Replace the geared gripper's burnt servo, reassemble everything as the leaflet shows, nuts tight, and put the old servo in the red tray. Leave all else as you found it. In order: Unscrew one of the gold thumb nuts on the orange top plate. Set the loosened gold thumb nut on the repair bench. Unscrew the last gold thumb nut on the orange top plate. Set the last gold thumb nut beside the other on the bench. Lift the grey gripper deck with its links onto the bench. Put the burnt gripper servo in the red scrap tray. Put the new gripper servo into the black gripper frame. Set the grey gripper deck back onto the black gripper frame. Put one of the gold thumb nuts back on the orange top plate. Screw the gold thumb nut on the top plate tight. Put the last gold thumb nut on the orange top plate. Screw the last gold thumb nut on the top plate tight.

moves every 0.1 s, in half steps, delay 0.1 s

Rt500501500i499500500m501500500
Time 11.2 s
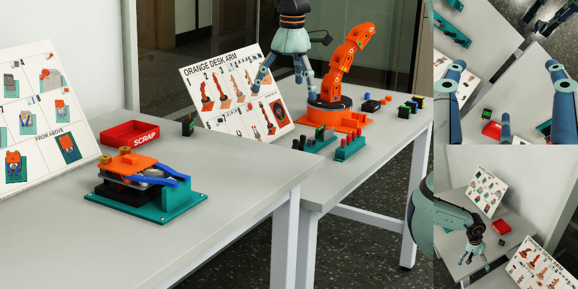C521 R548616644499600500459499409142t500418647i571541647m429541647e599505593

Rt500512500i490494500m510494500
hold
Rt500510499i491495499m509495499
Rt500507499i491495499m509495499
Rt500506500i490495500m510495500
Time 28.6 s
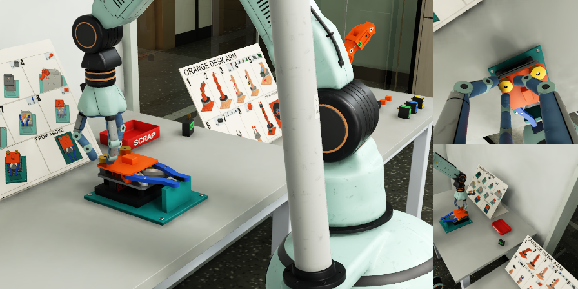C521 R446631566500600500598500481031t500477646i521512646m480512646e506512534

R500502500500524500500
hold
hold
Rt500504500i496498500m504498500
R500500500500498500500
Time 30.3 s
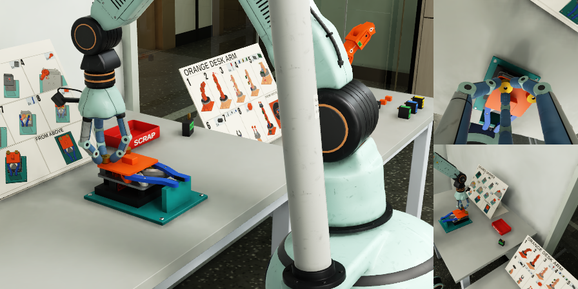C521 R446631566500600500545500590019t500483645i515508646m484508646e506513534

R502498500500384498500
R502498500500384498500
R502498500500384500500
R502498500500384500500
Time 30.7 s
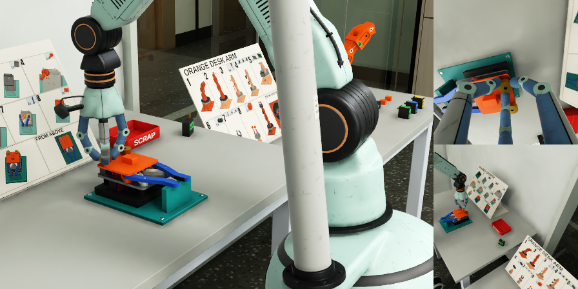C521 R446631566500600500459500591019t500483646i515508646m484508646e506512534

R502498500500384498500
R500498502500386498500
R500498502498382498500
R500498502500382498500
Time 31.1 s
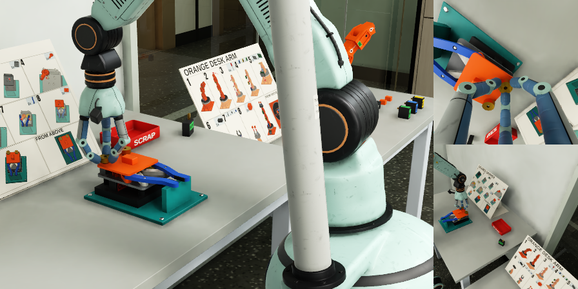C521 R446631566500600500403500526019t500483646i515508646m484508646e506512534

R500498502500384498500
R500498502500384500500
R500498502500384500500
R500498502500384498500
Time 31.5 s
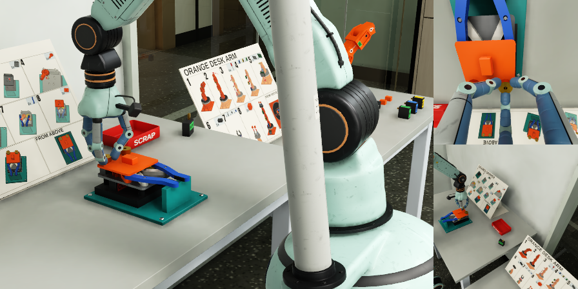C521 R447631566500600500419500441019t500483646i515508646m484508646e506512534

R500498502500384498500
R500498502500384498500
R498498500500384500500m520490488
R498498500500394500500
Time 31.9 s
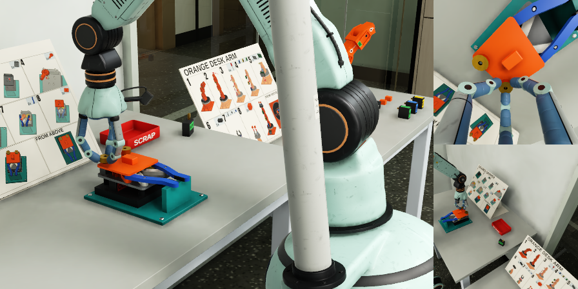C521 R447631566500600501495501400019t500483646i515508646m484508646e506512534

R500498500500434500500
R498498500500476500500
R498498500500496500500
hold
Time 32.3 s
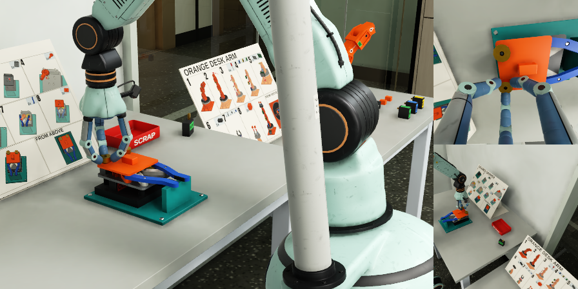C521 R447631566500600500535501406019t500483646i515508646m485509646e506512534

Rt500511495i486493493m515492492
R500498500500502500500t500504499i495497498m505497498
R500498500500512500500t500499500i501500500m499500500
R498494500500552500500t500497500i503501500m497502500
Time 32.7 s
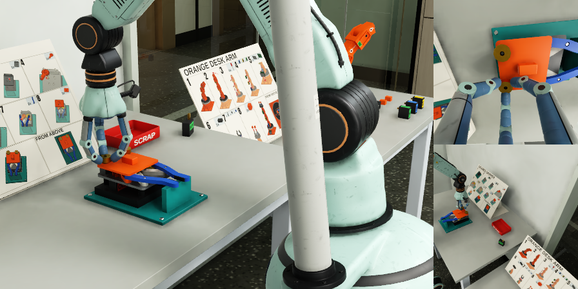C521 R447631566500600500532501405021t500482646i517509646m484509646e506512534

R500492500500594500500t500497499
R500496500500612500500i501501499
R500500500502614502500i501501500m498501500
R500500500502616502500t500498501i501502500
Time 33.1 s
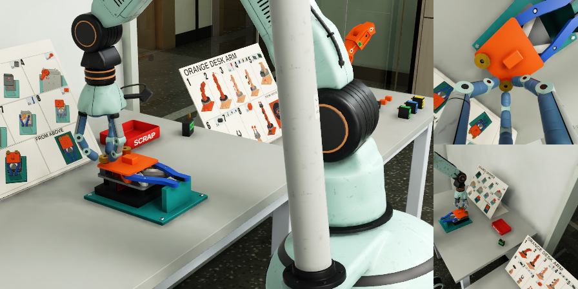C521 R446630566500600501455501411027t500479645i519510646m481511646e507512534

R500500500500616502500i501502500
R500500500500618502500t500498501
R500500500500618500500m499500500
R500500500500616500500
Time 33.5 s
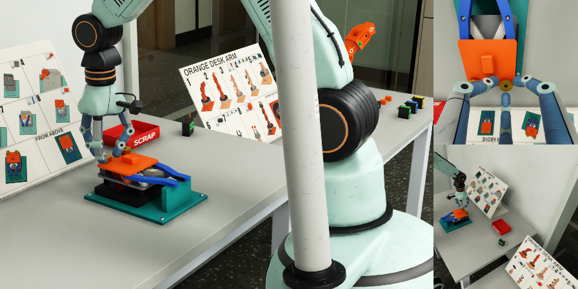C521 R447630566500600501402500479030t500477646i520512646m480511646e507512534

R500500500500616502500
R500500500500618502500i501500500
R500500500500618502500
R500500500502618502500
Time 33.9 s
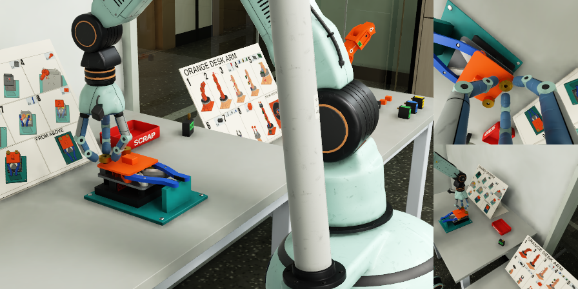C521 R446630566500600500422500563031t500477646i520512646m480511646e507512534

R500500500502618502500
R500500500500616502500
R500500500500616502500
R500500500500618500500
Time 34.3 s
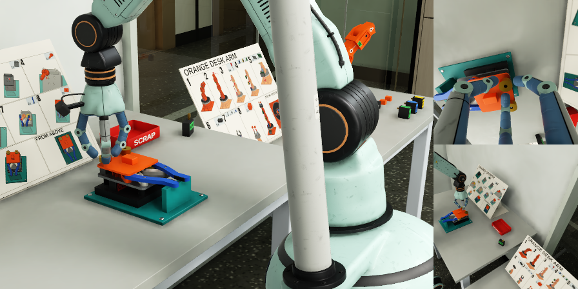C521 R446630566500600501499499600031t500477646i521512646m480511646e507512534

R500500500500618500500
R500500500500618502500
R500500500502616502500
R500500500502616502500
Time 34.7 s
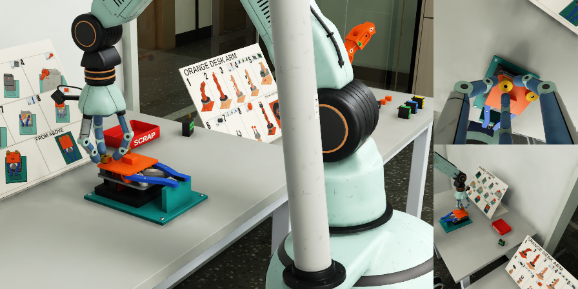C521 R446630566500600500578500563031t500477646i521512646m480511646e507512534

R500500500500616502500
R500504500500618500500
R500506500500608500500
R500504500502568500500
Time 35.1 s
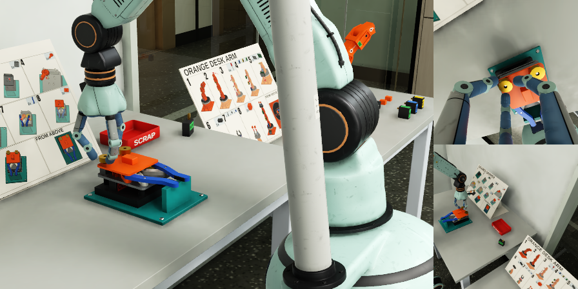C521 R446630566500600500598500482031t500477646i521512646m480511646e506512534

R500502500502524500500
hold
hold
Rt500505500i497498500m504498500
R500500500500498500500
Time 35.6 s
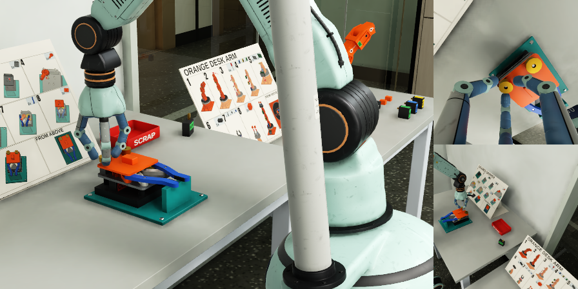C521 R446631566500600501596500472030t500478646i520511646m480511646e506512534

R500500500500496500500t500505500m504498500
Rt500505500i497498500m504498500
R502500500498496500500t500499500i497498501m502499500
R502500500498488500500t500499500i497498501m500501500
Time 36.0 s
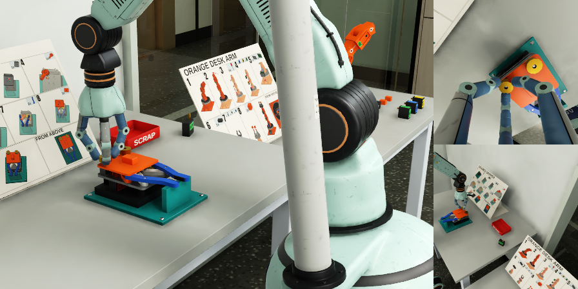C521 R446631566500600500597500474022t500481647i517509646m483509647e506512534

R500500500500450500500t500505498i497499499m505497498
R500500500500408500500t500513495i490495494m513493494
R500500500500388498500t500518492i483490489m520489489
R500500500500384498500t500517491i482488488m521489487
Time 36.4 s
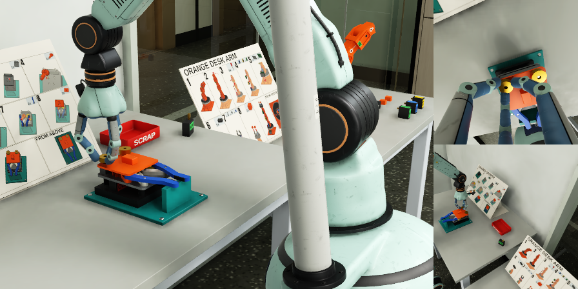C521 R446631566500600501594500533019t500483647i515510646m484508646e506512534

R502498500498384498500i483488489m521490488
R502498502498384500500t500516492m521491488
R500498502500384500500
R500498502500384500500i483488489
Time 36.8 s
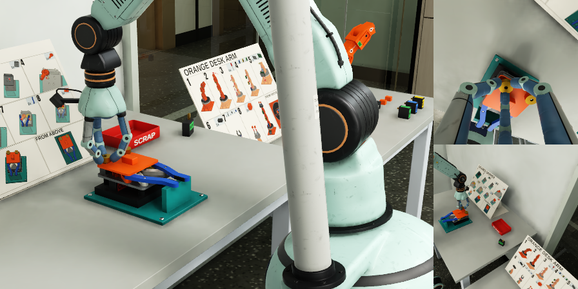C521 R447631566500600500534500594018t500483646i515509646m484507646e506512534

R500498502498384498500
R500498502500384498500
R500498502500384500500
R500498502498384500500
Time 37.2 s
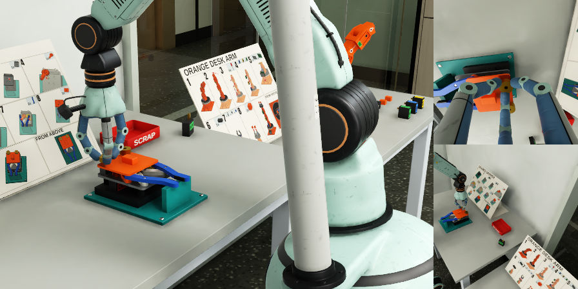C521 R447631566500600500449500586018t500483646i515509646m484508646e506512534

R500500502498384500500i483487488m521492488
R498500500500384500500
R498498500500384500500
R498498500500382498500
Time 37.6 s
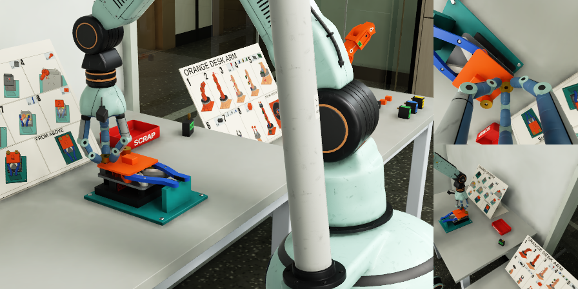C521 R447631566500600500401500515019t500483646i516509646m485508646e506512534

R498500500500384498500
R498500498498382500500
R500498498498384500500
R500498498500384500500
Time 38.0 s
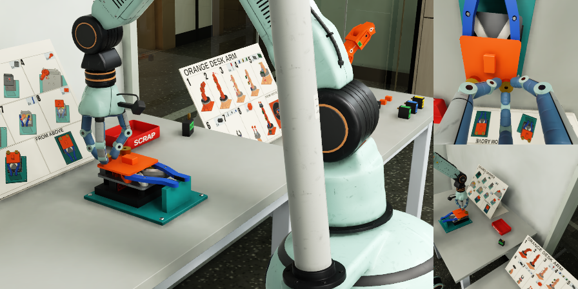C521 R447631566500600500426500432019t500483646i516509646m485508646e506512534

R500500498500384500500
R500500498500384500500
R500500498500384498500
R502500498500392498500
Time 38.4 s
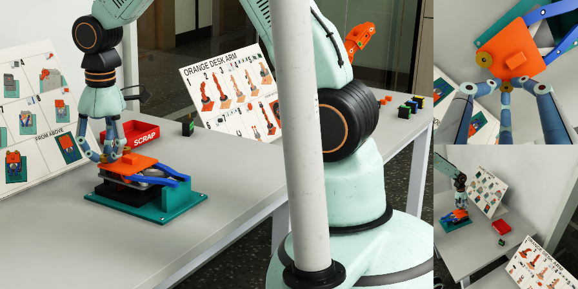C521 R446631566500600500506500400018t500483646i516509646m485508646e506512534

R502500498498432500500
hold
hold
hold
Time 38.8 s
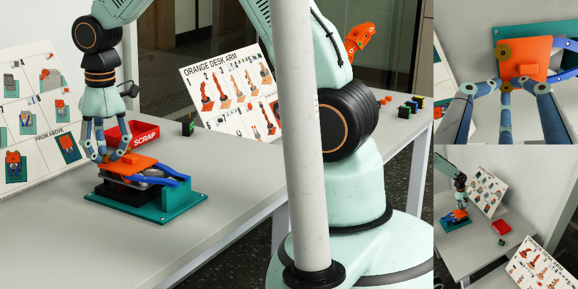C521 R446631566500600500535500406018t500483646i516509646m485508646e506512534

Rt500508497i491493495m510495495
R502498498500510500500t500501500i499500500m501500500
R502496500500552500500t500498500i502501500m498501500
R502494500500596500500t500496499i503502500m497502500
R502496500500614500500i503502499m497502499
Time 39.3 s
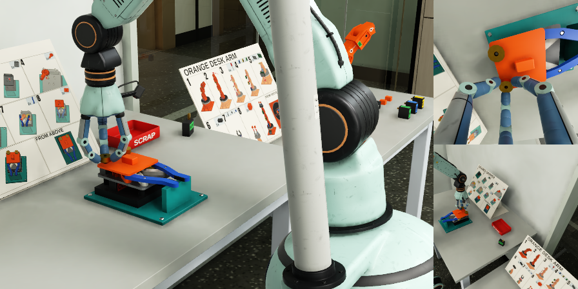C521 R446630566500600500498500400024t500480647i518510646m483510646e507512534

R500498498500618500500
R500500500500618500500t500499500i500501500
R500500500500616500500t500499500m499500500
R500500500500616500500t500498501i500500501m499500501
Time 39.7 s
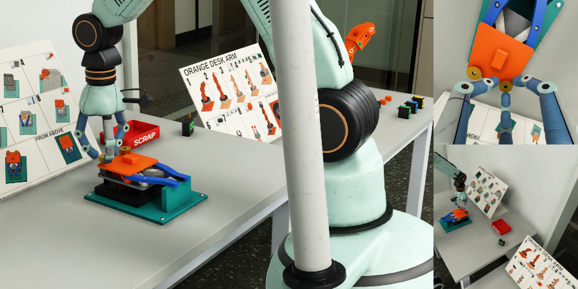C521 R447630566500600500421500439028t500478646i519511646m481511646e507512534

R500500500500616500500i501500501
R500500500500616500500m499501501
R500500500500616500500
R500500500502616500500i500501500
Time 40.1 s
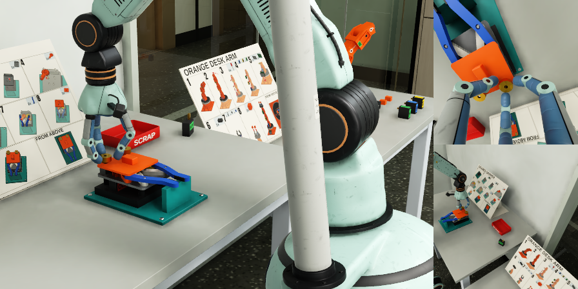C521 R447630566500600499403500523031t500476647i520511647m480512647e507512534

R500500500502616500500
R500500500500618500500
R500500502500616500500
R500500502500616500500
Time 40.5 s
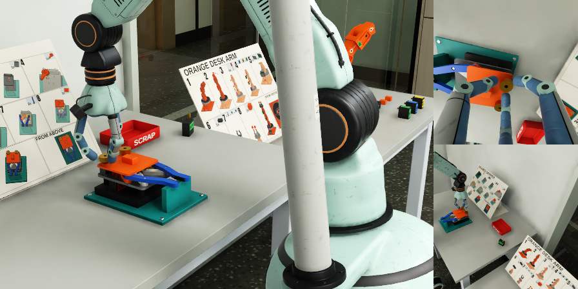C521 R447630566500600500456500590031t500476647i520512647m480512647e507512534

R500500500502618502500
R500500498502616500500
R500500498500618500500
R500500500500616502500
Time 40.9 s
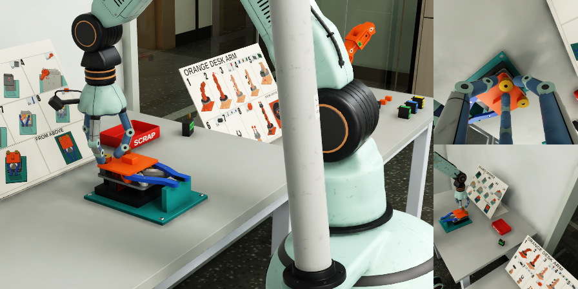C521 R447630566500600500543500590031t500476647i520512647m480512647e507512534

R500500500502616500500
R500500500502616500500
R498500500500616500500
R500502500500618500500
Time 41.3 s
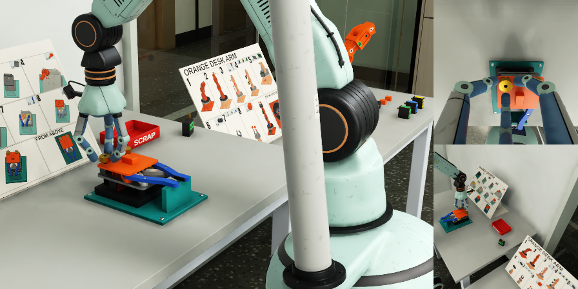C521 R447630566500600500597500523031t500476647i520512647m480512647e507512534

R500506500502608500500
R500506500502566500500
R500502500500522500500
hold
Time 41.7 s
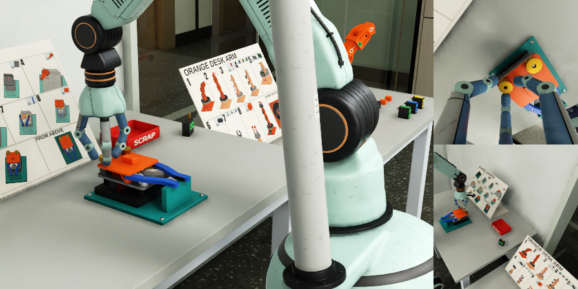C521 R447631566500600500596500472031t500476647i520512647m480512647e506512534

R500500500500500500500
hold
Rt500506500i496497500m505497500
R500500500500498500500
Rt500506500i496497500m505497500
R500500500500498500500t500501500i496497500m505497500
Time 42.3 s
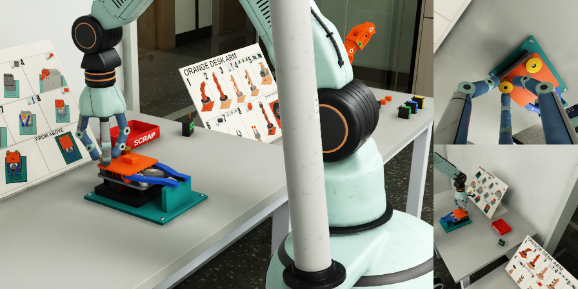C521 R447631566500600500596500472023t500481647i517510647m483510647e506512534

R500500500500496500500t500504498i497498498m504497498
Rt500510495i489494494m512493493
R500500500500490500500t500516492i482490489m518489488
R500500500500450500500t500517491i480488488m520488487
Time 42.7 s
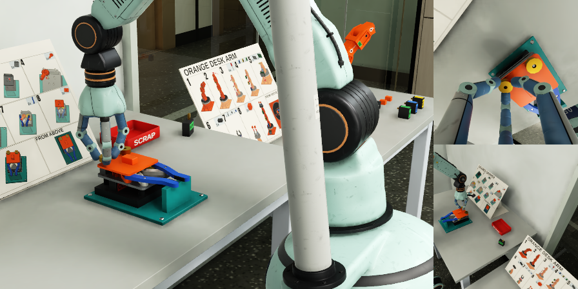C521 R447631566500600500597500475020t500482647i516510646m485509647e506512534

R500498500500406500500i482488489
R500498500500386500500
R500498500498386500500
R500498500498384500500t500516492i483487489
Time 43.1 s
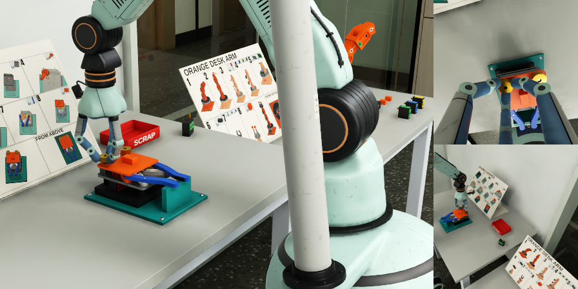C521 R447631566500600500590500543019t500483646i515510646m485509646e506512534

R500498500500382500500
R500498500500384500500
R500498500500384500500
R500498500500384500500
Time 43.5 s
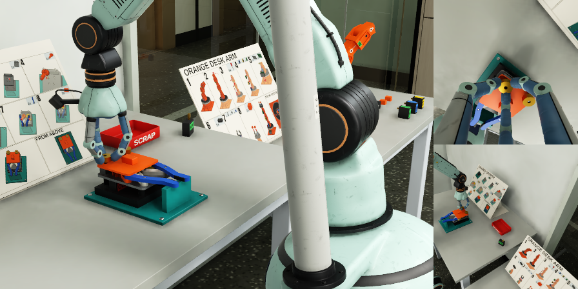C521 R447631566500600500524500597019t500483646i515509646m485509646e506512534

R500498500500384498500
R500498500498382498500
R500498500498384500500
R500498500500384500500
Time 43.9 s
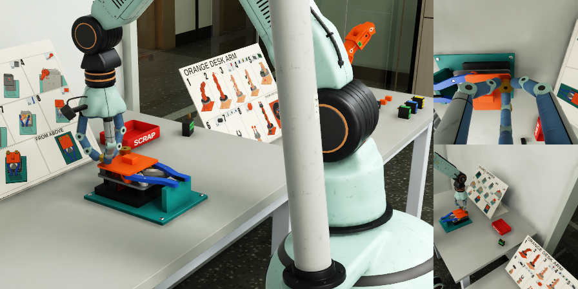C521 R446631566500600500440500580019t500483646i515509646m485509646e506512534

R500498500500382500500
R500500500500384498500
R500500500500386498500
R500498500500384500500
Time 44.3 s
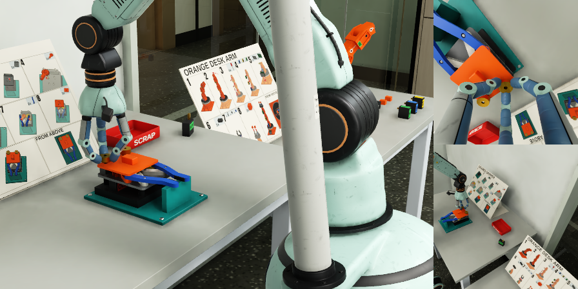C521 R446631566500600500400500504019t500483646i515509646m486509646e506512534

R500500500498382500500
R502500500500384498500
R500500500500384498500
R500498498500382500500
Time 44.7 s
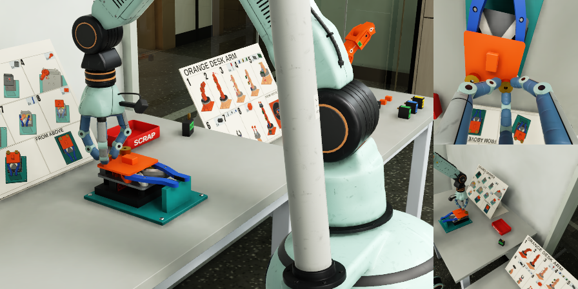C521 R446631566500600500434500425019t500483646i515509646m486509646e506512534

R500496500500384500500
R502496500500384498500
R500496500500392498500i482487489m518487489
R500496500500434500500
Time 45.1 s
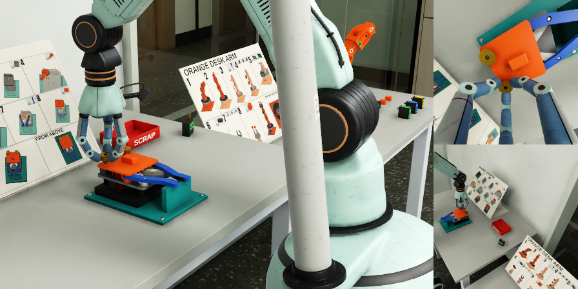C521 R447630566500600500516500401019t500483646i515509646m486509646e507512534

hold
R500500500500496500500t500514494i485489491m515488491
Rt500512495i488490493m512490493
hold
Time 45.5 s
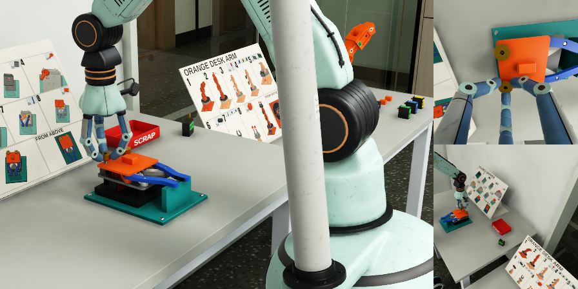C521 R447630566500600500535500406019t500482647i515509646m485509646e507512534

R500498500500504500500
R500484500500510500500i488491493
R499472496500520500500
R490478481500546500500
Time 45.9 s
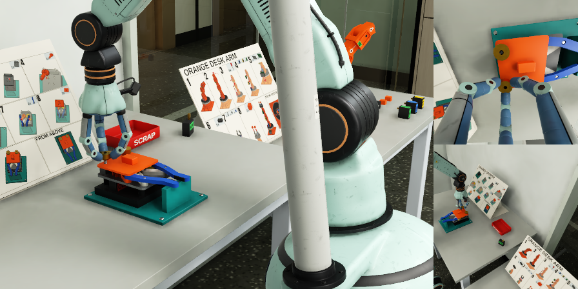C521 R446627566500600500530500405019t500482647i516508646m485508646e508511533

R483490463500572500500
R478506453500590500500t500514494i487490493
R477518446500600502500t500516492i485489491m515489491
R475524446500604502500t500517492i484488490m517488490
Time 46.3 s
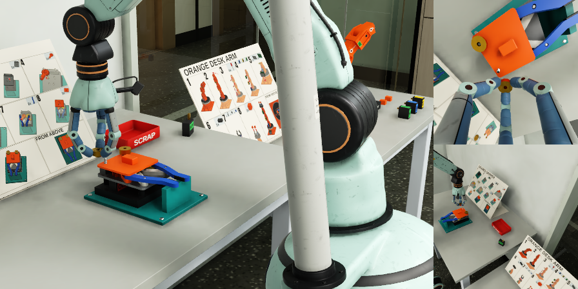C521 R443627558500600500473500404019t500482647i516508646m485508646e506511530

R475526448500604500500t500518491i483488489m517487489
R475528448500606502500
R475530448500606502500
R476534450500604502500
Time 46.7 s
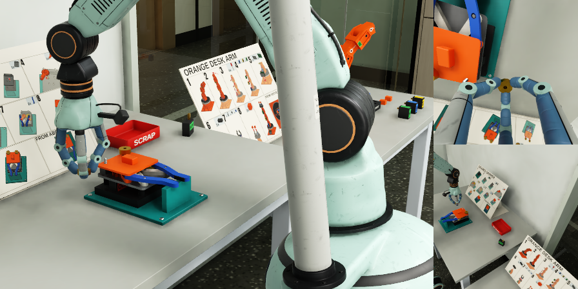C521 R437633546500600500412500452019t500482647i515508646m486508646e501514527

R478538455500604502500
R483542463500600502500
R488544472500590502500
R492540483498570502500
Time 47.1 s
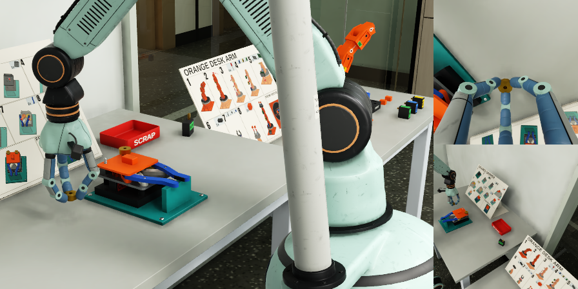C521 R433641537500600501403500526019t500482647i515508646m485508646e494518525

R497532494500546502500
R500526500500522500500
R500520500
R500512500
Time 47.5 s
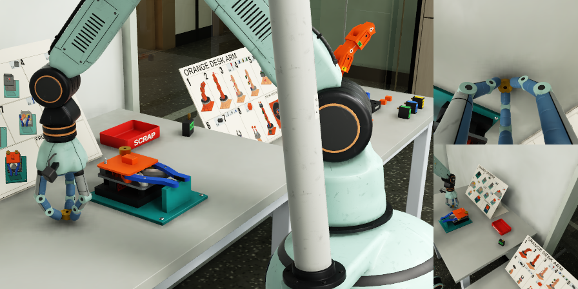C521 R432648535500600500415500553019t500482647i515508646m485508646e490521526

R500504500500500502500
hold
hold
Rt500514494i487490493m513490493
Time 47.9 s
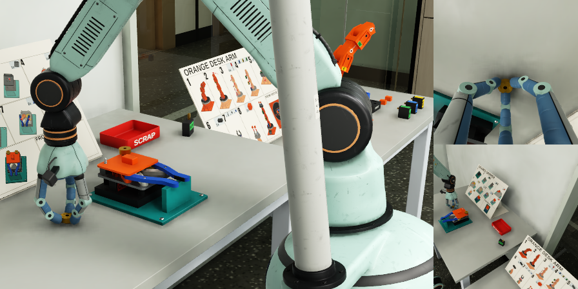C521 R432649535500600500415500553019t500482647i515508645m485508646e490521526

Rt500505498i496497498m504496498
Rt500499500i501501500m499500500
Rt500497500i503501500m497501500
Rt500495500i504502500m496502500
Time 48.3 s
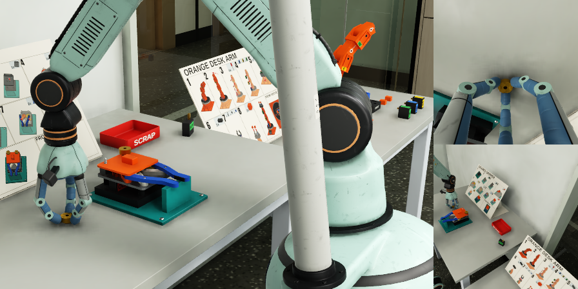C521 R432649535500600500415500553023t500480647i517509646m484509647e490521526

Rt500494499i506503500m494503499
Ri504503501m495503500
Rt500497500m497502500
Rt500500501
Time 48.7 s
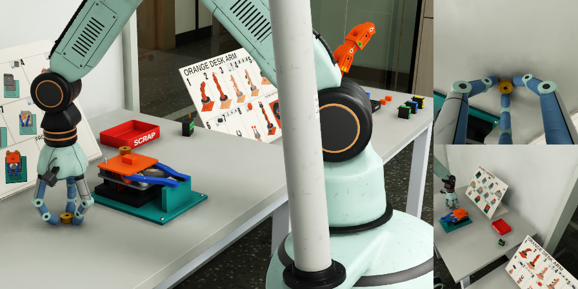C521 R432649535500600500415500553035t500474647i522512647m478512646e490522526

Rt500501500
Rt500501500
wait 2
R500482500500502500500
R502462500500506500500
R505452507500530500500
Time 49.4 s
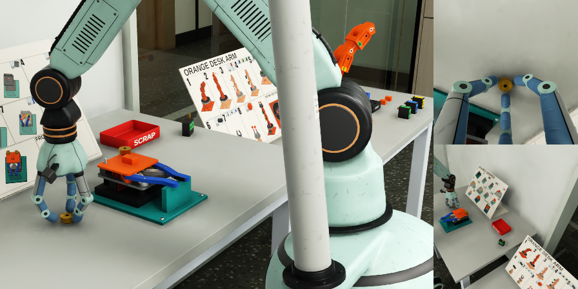C521 R432645535500600500416500555034t500475647i522513647m478512646e493519525

R510450517500556500500
R518448535500578500500
R528450550500592500500
R532454559500598500500
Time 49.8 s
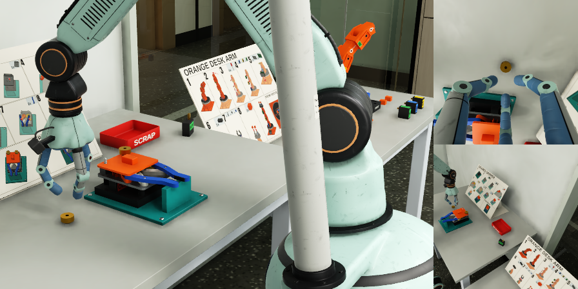C521 R436634542499600500458500591034t500475647i522513647m478512646e501514527

R534460565500600500500
R535464567500600500500
R537466568500598498500
R537468568500598498500
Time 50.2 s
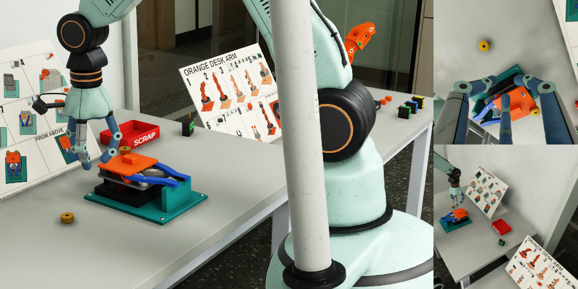C521 R444625557500600500533501594034t500475647i522513647m478512646e508510530

R537470568502598500500
R537476570502598500500
R535484567502596500500
R529504558502586498500
